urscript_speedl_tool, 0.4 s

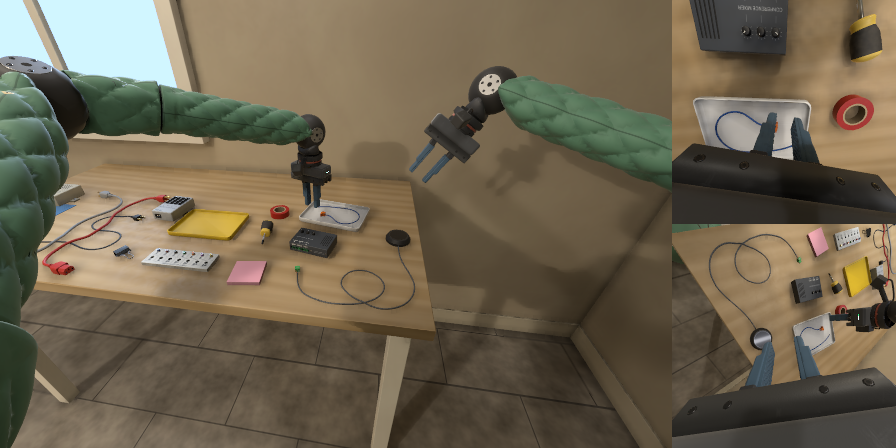R 198 246 622, -55 83 3, -78 -53 32, 29. L -73 395 757, 0 100 -1, -86 0 52, 22. Camera 466, 0 53 85, 100 0 0

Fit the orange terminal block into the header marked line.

speedl(in_tool([0.002, 0.014, 0.009, -0.02, 0.00, 0.02]), a=5) # right
rq_move(189) # right
speedl(in_tool([-0.040, -0.013, 0.062, -0.01, 0.00, 0.00]), a=5) # left
rq_move(205) # left
